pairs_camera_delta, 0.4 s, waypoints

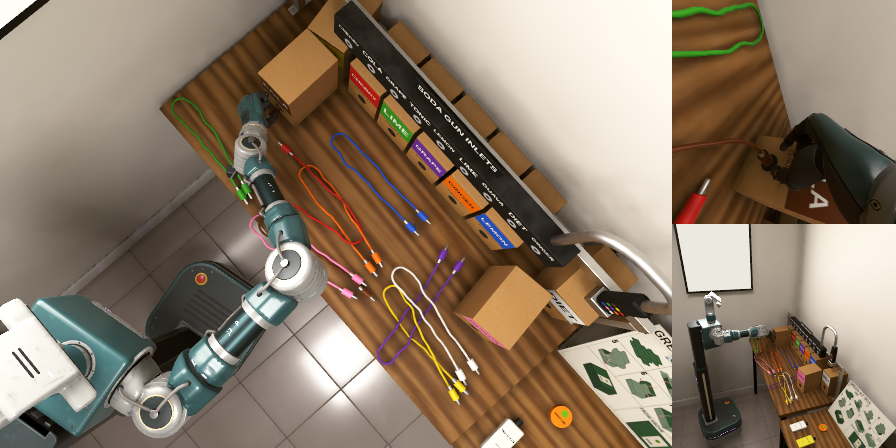R -169 -295 1287, 50 -36 79, -64 -76 6, 14, tips 15 26 125, 15 66 126, 7 43 68, -9 41 61, -21 40 55. Base. Camera 1338, 1 -9 -100

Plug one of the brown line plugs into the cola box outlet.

position x=-27 y=+1 z=-25 rotation rx=+0.1 ry=-0.1 rz=+0.1 grip=+2 thumb thumb_x=+0 thumb_y=-1 thumb_z=+0 index index_x=+0 index_y=+3 index_z=+0 middle middle_x=-1 middle_y=+0 middle_z=+5 ring ring_x=-1 ring_y=-1 ring_z=+4 little little_x=+0 little_y=+0 little_z=+4 | base forward=+0 left=+0 turn_left=+0.0
